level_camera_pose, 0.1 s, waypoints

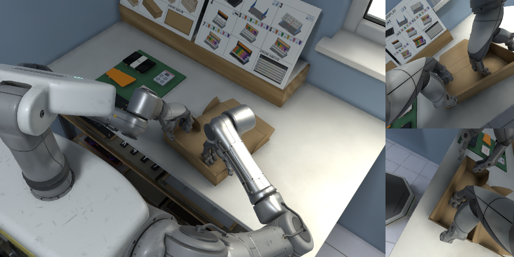R 100 1038 693, 19 92 -35, -62 38 68, 79, tips 11 4 134, 25 100 135, 7 97 135, -11 99 132. L -30 988 794, 3 100 -4, -72 0 -70, 42, tips 14 -22 134, 25 -79 136, 7 -80 135, -11 -80 131. Base. Camera 1854, 1 77 64, 100 -1 0
R525760423519592465438538568079t500500500i500500500m500500500r500500500 L492747449503600496428500430042t500500500i500500500m500500500r500500500 B500500500

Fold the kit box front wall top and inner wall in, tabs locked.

R525762422520590462438541566085i502505499m499507501 L492754447503600496427500431033t500493499i500505499m500502499r500502500
